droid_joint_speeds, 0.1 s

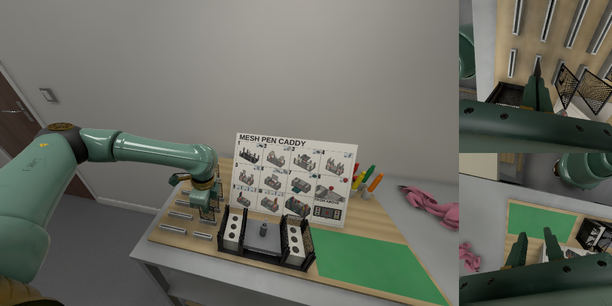R joints 133 62 -112 109 147 -116 47, 434 -327 280, -1 0 -100, -58 81 0, 29. L joints 100 53 -106 118 113 -94 14, 418 235 100, 0 1 -100, 98 19 0, 2. Torso joints 331. Base. Camera 150 35 546, 76 33 -56, 39 -92 0

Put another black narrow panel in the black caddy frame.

[0.00, 0.00, 0.00, 0.00, 0.00, 0.00, 0.00, 0.74, 0.18, 0.02, 0.03, 0.05, 0.22, -0.13, 0.06, 1.00, 0.000, 0.000, 0.000, 0.00]
